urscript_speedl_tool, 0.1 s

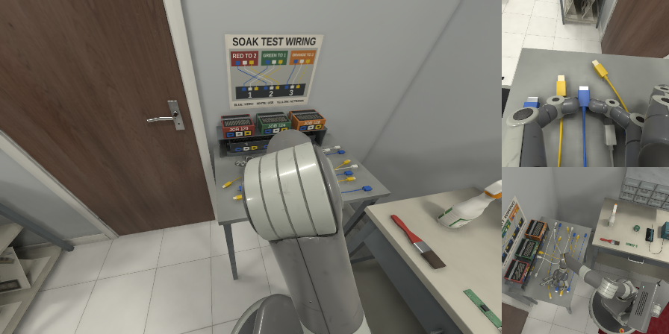R -20 542 468, -65 76 -1, -14 -10 99, 14, tips 0 -21 158, 30 119 162, 0 15 160, -30 123 158. Base. Head 17 41. Camera 558, 1 67 74, 100 -2 0

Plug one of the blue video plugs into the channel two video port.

speedl(in_tool([0.038, 0.009, -0.114, -0.31, -0.08, 0.40]), a=5)
rq_move(255)
set_thumb([0.000, 0.000, 0.000])
set_index([0.000, 0.000, 0.000])
set_middle([0.000, 0.000, 0.000])
set_ring([0.000, 0.000, 0.000])
set_base([0.000, 0.000, 0.00])
set_head([0.00, 0.00])
